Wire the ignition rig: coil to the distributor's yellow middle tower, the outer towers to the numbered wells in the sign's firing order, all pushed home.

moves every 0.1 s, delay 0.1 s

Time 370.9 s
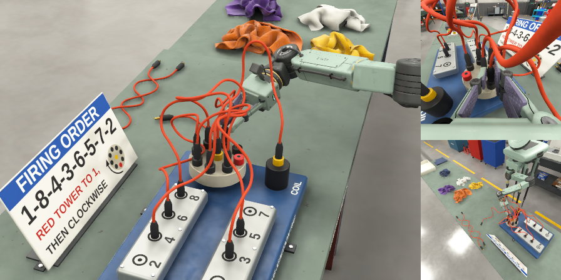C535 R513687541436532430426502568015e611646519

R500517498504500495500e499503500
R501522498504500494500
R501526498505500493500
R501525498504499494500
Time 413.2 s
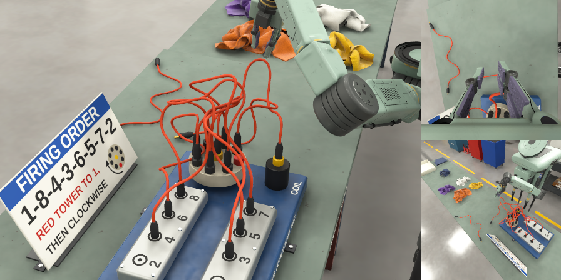C535 R530659587490595529584523451028e561638494

R449541508480519511500
R451543500483521509500
R453546494484523508500
R455548489485523506500
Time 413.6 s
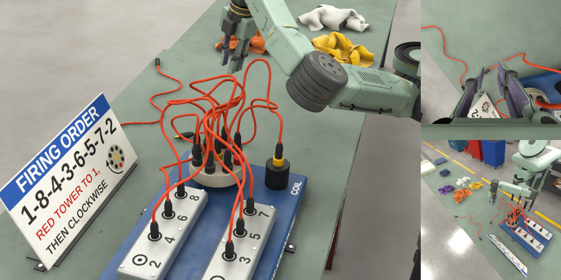C535 R512674590482598508567518428028e554639504

R458549487486523505500
R464547488489520505500
R471546490491517505500
R478543493493512504500
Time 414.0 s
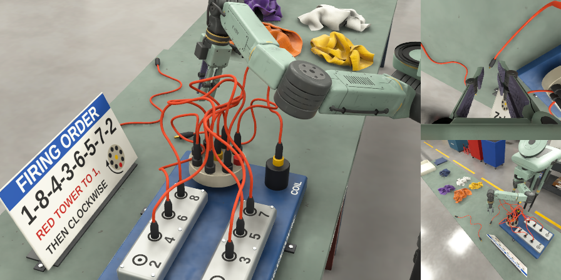C535 R494696585475597495537504407028e548648508

R485536495496508503500
R492530497498505502500
R497520498
R499510500
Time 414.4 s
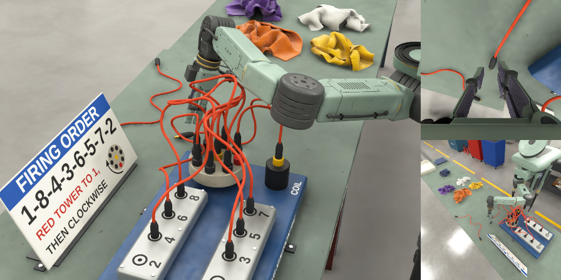C535 R489710584471595492527500404028e546653507

hold
hold
hold
R499502498501506497500
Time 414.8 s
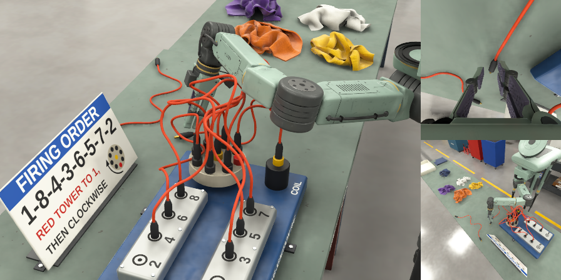C535 R489711584471595492527500404028e546653507

R498505496501511494500
R498508495501514492500
R499509496501513492500
R499511497501510494500
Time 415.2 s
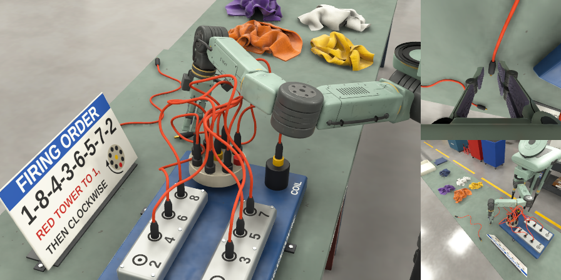C535 R488714582480598498510500400028e547657506

R500513498500505497500
R500514499
R500512500
R500507500
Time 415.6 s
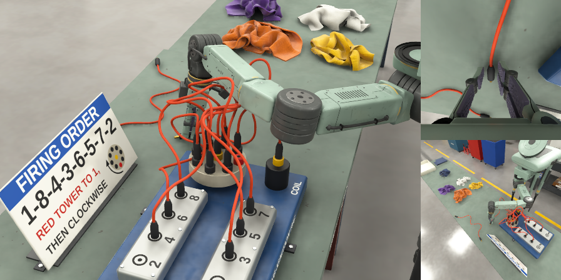C535 R488719582483598499505500400028e546660505

hold
hold
R500500500500500500472
hold
hold
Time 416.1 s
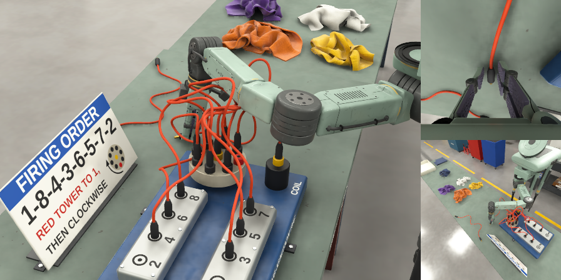C535 R488720582482598499505500400023e546660505

hold
hold
hold
hold
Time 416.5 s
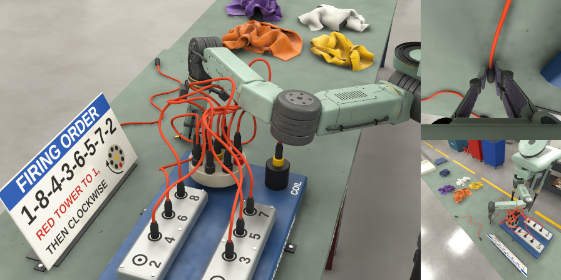C535 R488720582482598499505500400017e546660505

hold
hold
hold
R500485506
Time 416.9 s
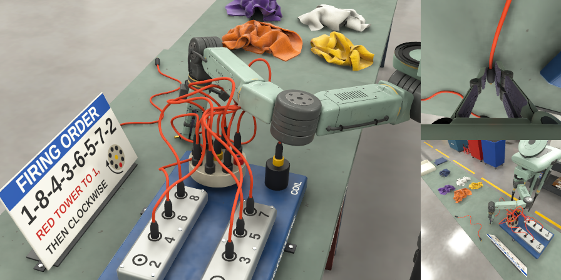C535 R488720582482598499505500400016e546660505

R501471514500500501500
R503463531500500503500
R506466547500500504500
R513469555500500503500
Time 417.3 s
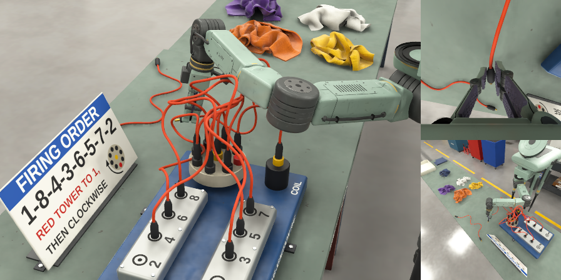C535 R489707593479598499505500400016e543653514

R523471556
R533473552500500499500
R539474547500500497500
R544474544500501495500
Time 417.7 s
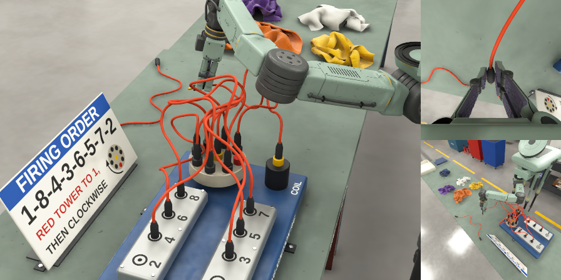C535 R501695615480598499505500400016e540645530

R548474541501501494500
R550473536501500493500
R552472531501498491500
R555469523500497490500
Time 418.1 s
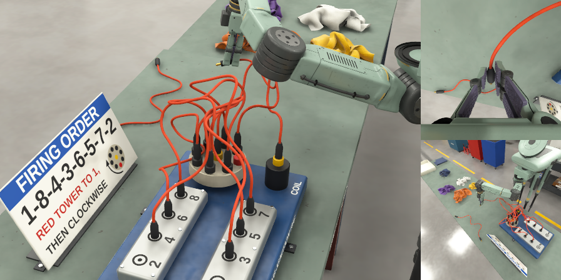C535 R519685629487599500505500400016e539641540

R556468514500496490500
R556466504501495489500
R556464496502493488500
R554463487502491488500
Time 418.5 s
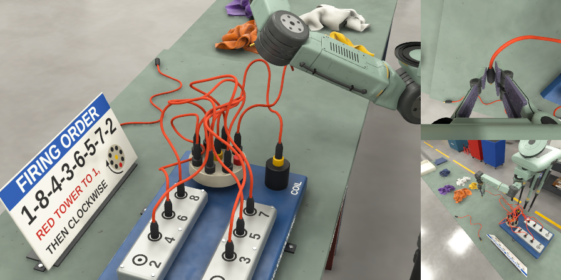C535 R543671634502600500511500401016e541635547

R553463479502490488500
R549462472502488487500
R542461466503486487500
R533460460504483487500
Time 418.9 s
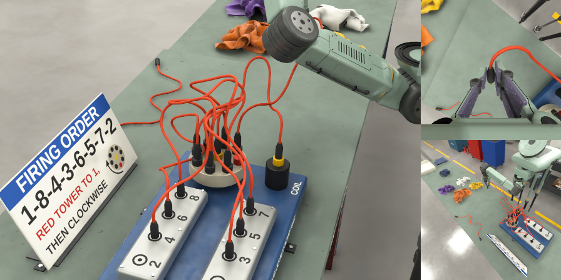C535 R566654623519598507529501404016e546629536

R527458454505480487500
R517459449505477487500
R507460446506476488500e525504438
R498463445507475489500e530508438
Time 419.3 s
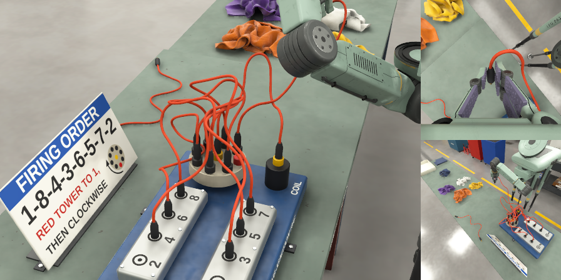C535 R574639606530593520554502416016e551628520

R491464445507474490500e533511441
R486466444508473492500e536513445
R482467443508472493500e539513449
R479469442509471494500e542514453
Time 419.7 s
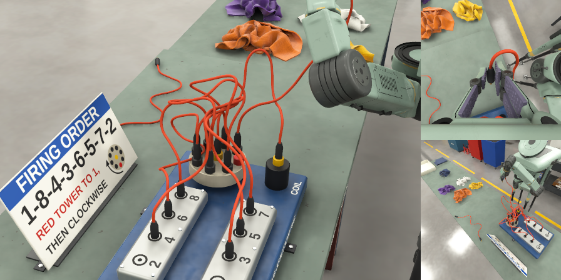C535 R569622580528585545584501446016e569633490

R477472444509471495500e542512461
R474474444510470496500e542512466
R472475445511470498500e541510471
R472478449510472499500e537508477
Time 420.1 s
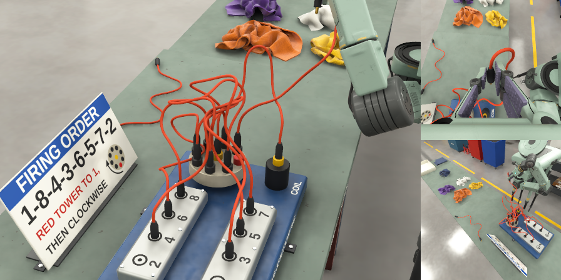C535 R559611557509575565599501485016e585638476

R474481455508475500500e532505484
R478486464507479500500e525503489
R480489470506482501500e521503491
R485492478504487501500
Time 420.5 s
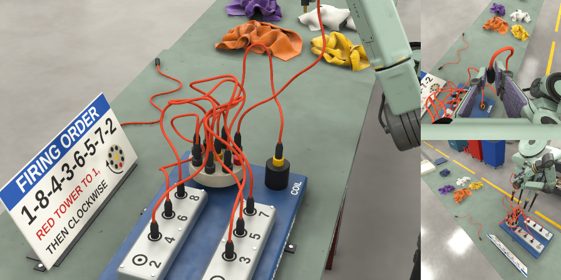C535 R551605543490568572599500513016e594640471

R489495484503491501500
R494497492501495500500
R498499497500498500500
hold
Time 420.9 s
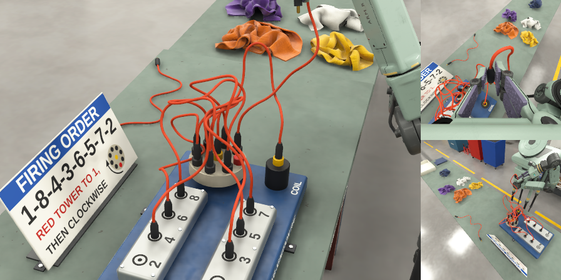C535 R547603537481566573597501524016e599640469

hold
R494504488502498501500
R488508475503496502500
R481513459505493503500
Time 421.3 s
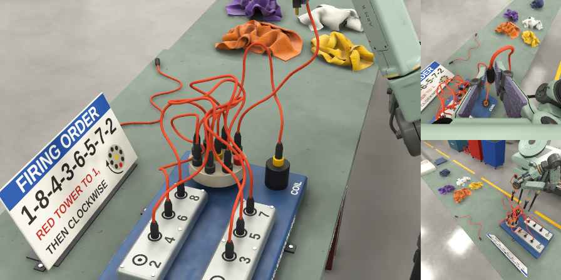C535 R545605532478564573596502527016e600643468

R478516450506491503500
R475519444506490503500e512526490
R475521443505490503500e510523492
R475522443504490503500e508522494
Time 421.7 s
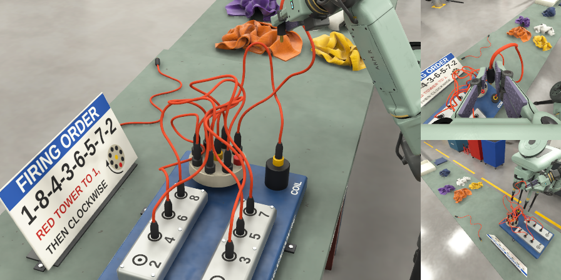C535 R535612510466557575592503540016e604654464

R475524443504490503500e508523495
R476526444504490503500
R477527444504489503500
R477529444504489502500
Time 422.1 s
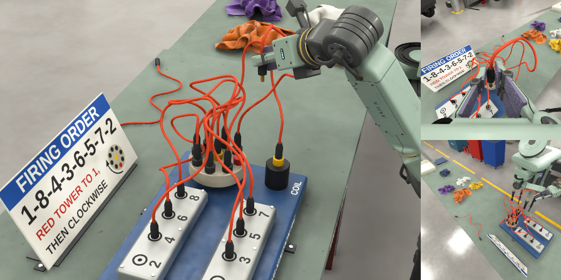C535 R525623486453550573585504552016e606663462

R478531444504489501500
R478533446503489501500
R478534448503489501500
R476537451503488501500
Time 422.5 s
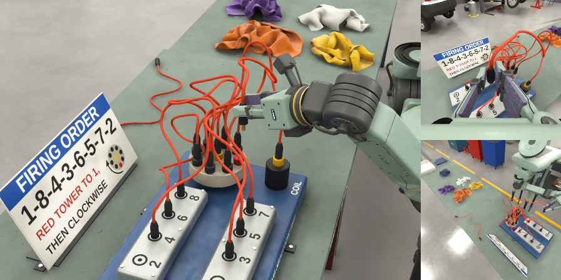C535 R516637463442545568576502565016e606670462

R475540454503488501500
R472544459502488501500
R470548465502488502500
R468552475501488502500
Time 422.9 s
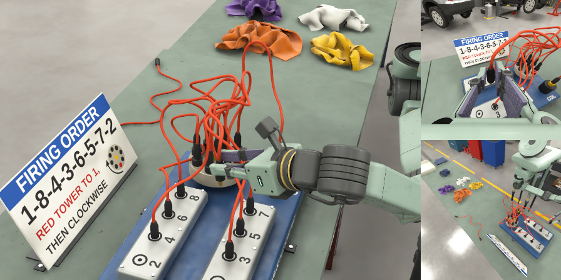C535 R505655446431541559565500576016e603677462

R467555482500488502500
R466554490500488502500
R464554496500489502500
R463546502500491502500
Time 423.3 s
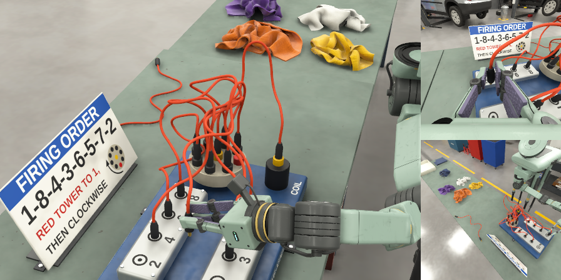C535 R493675441422539549553501585016e603688464

R463536508501494503500
R463525514501496503500
R464516517501498503500
R469509516
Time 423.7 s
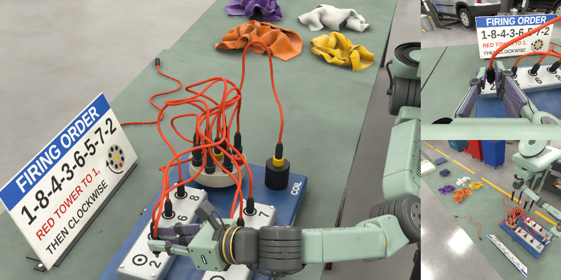C535 R478689444417536543547501588016e598698468

R476507513
R488503507
hold
R500499500
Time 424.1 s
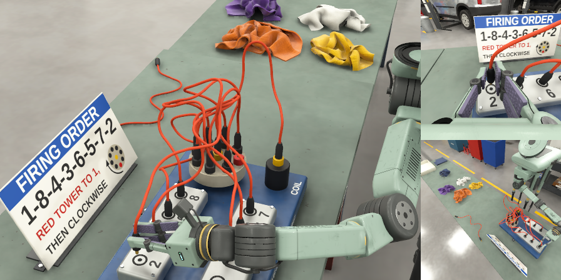C535 R470691449417535543546502589016e592699470

hold
R500500500
R502504500501500500500
R503507499
R503508498
R501506499
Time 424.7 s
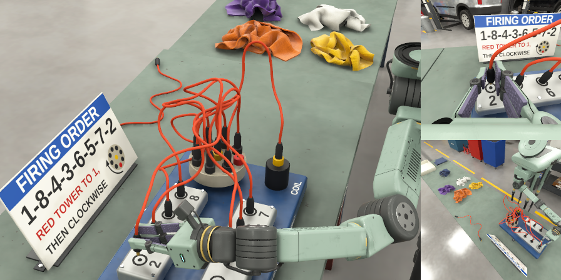C535 R470693448417534543546501589016e592700470

R500505500
R500505500
R500506500
R500507500
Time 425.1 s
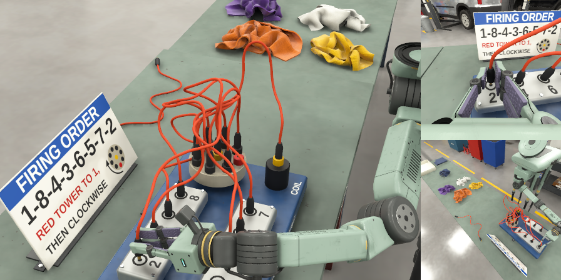C535 R471696448417534543546501589016e593702471

hold
hold
hold
hold
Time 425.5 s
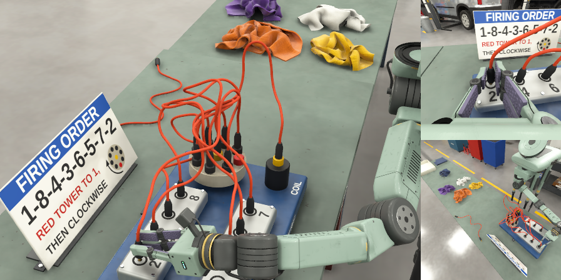C535 R471696448416534543546501589016e593702471

R499505500
R499507500
hold
hold
R499506500
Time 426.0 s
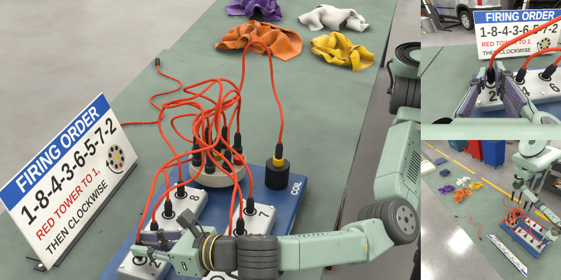C535 R471697448416534543546501589016e593703471

hold
R499507500
R498513500499500497500
R497521499499500495500
R496526499498499494500
R495531499498499493500
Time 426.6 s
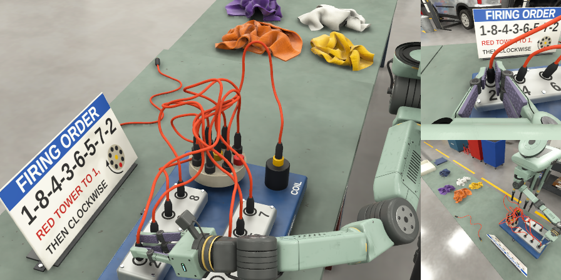C535 R471698448417535543546501589016e592702471

R495532499
R496532499
hold
R496528499
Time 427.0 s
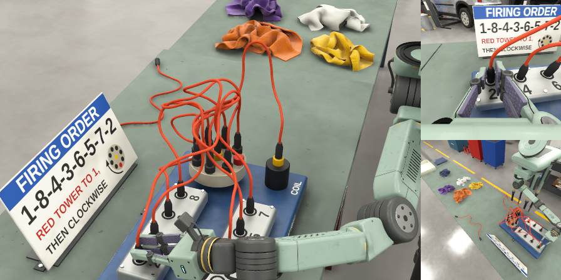C535 R471699448417535543546501589016e592703471

R497519499499500496500
R498510500499500498500
R499504500499500499500
R500499500500500500500
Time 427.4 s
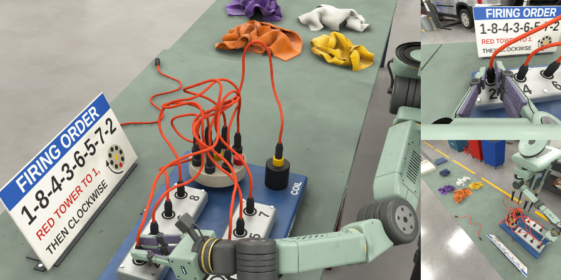C535 R471699448417534543546501589016e593703471

R500498500
hold
hold
R500498500500500501510
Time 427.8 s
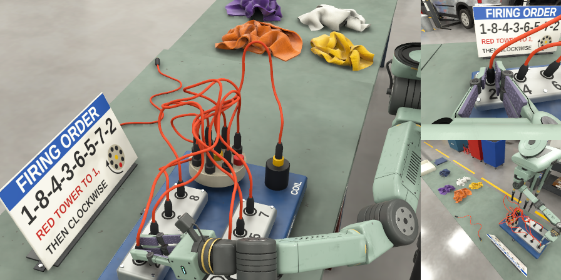C535 R471699448417535543546500589016e593703471

R500498500500500501507
hold
hold
R506498497
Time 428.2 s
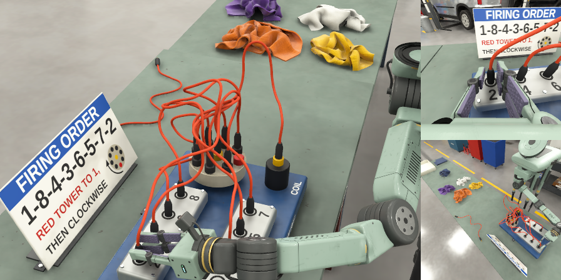C535 R471699448416534543546501589023e593703471

R516492492
R526484485500500500505
R533475481500499500500
R532467480501499500500
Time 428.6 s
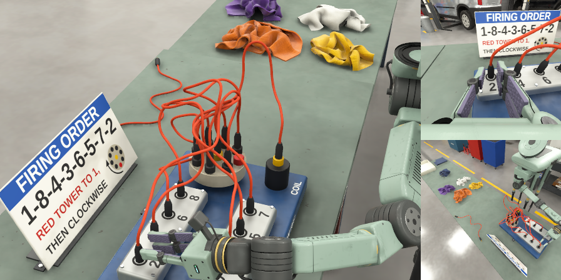C535 R480692443416534543546501589028e599702469

R522459485502499501500
R510453493502499501500
R500449500
R495451506
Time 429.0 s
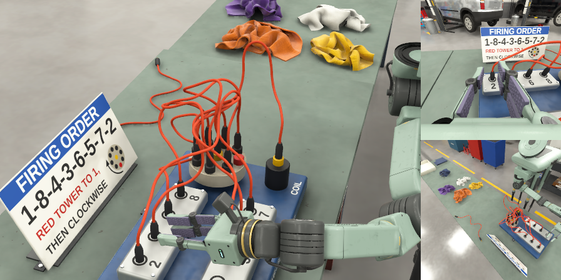C535 R486676439415532542544499590028e602696466

R492458508499501499500
R493466506498501499500
R494475505498502499500
R496484503
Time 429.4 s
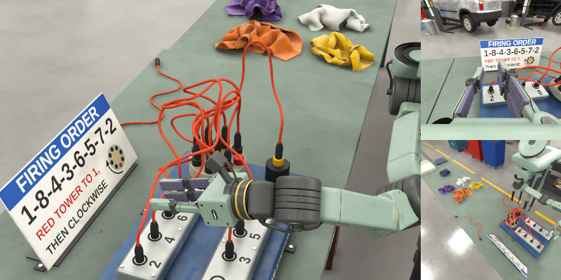C535 R483660442416534543545501589028e597683465

hold
hold
hold
hold
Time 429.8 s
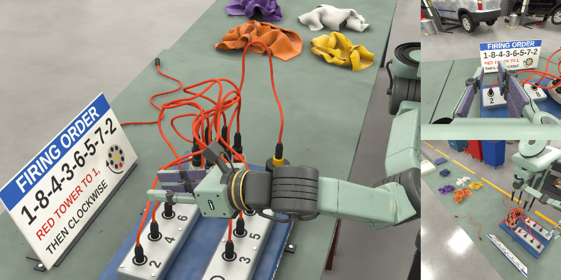C535 R482657442417534543546501589028e595680465

R500500500
B501500500
B509497500
B523493500
B538488500
B549485499
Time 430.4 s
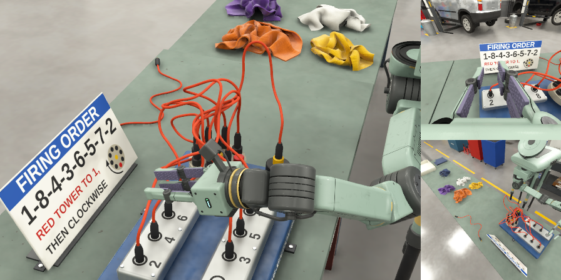C535 R478657446416534543546501589028e589680470

B553484499
B550485499
B540488500
B525493500
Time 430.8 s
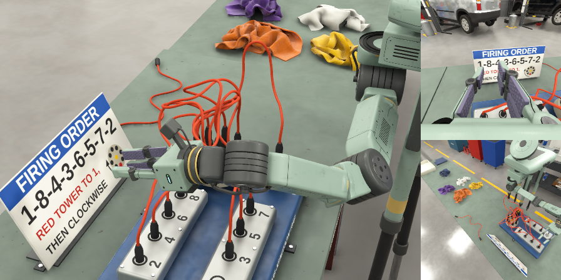C535 R461657462417535543546501589028e573680485

hold
hold
hold
hold
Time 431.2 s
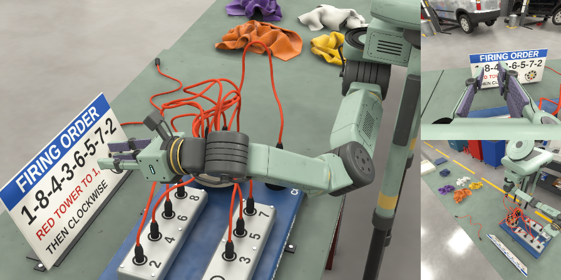C535 R458657464417534543546501589028e572680486

hold
hold
R500500500
hold
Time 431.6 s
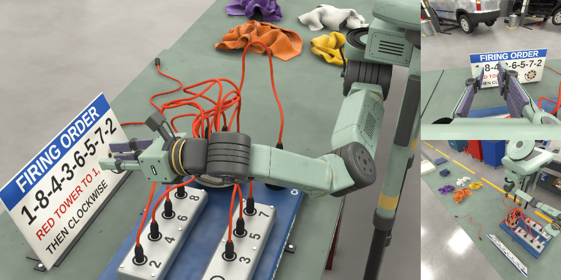C535 R458657464417534543546501589028e572680486

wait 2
R498491507498501497500
R496481516496502494500
R494469529493505490500
R493465536491506487500
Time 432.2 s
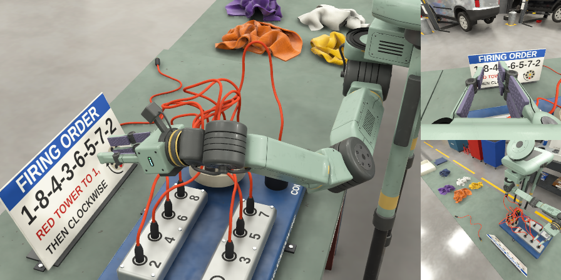C535 R457652469420540544548501588028e569671487

R490463546488508486500
R488468551487509485500
R487476555486511486500
R487483558486513488500
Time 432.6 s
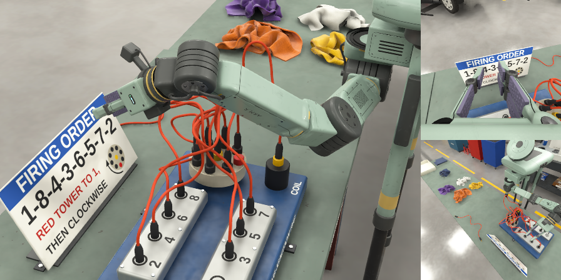C535 R454639485433560544558504582028e560654493

R486492560486514490500
R485499562486514491500
R485508560487514493500
R486514560488515494500
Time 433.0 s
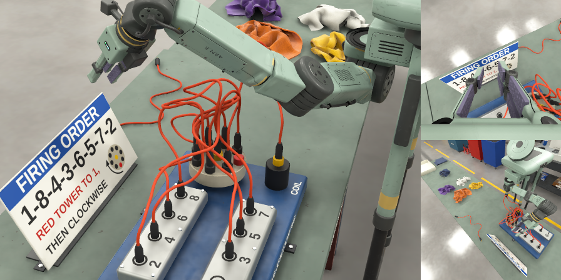C535 R447635513454579540575510566028e544639509

R486520558488516495500
R486522557488516496500
R487526556487517496500
R488529555486517496500
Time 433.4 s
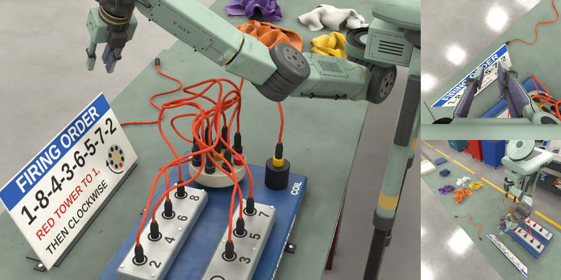C535 R441644537469589534588514545028e534639520

R488532553486518496500
R489535551485519496500
R490539547483520496500
R491542544482521496500
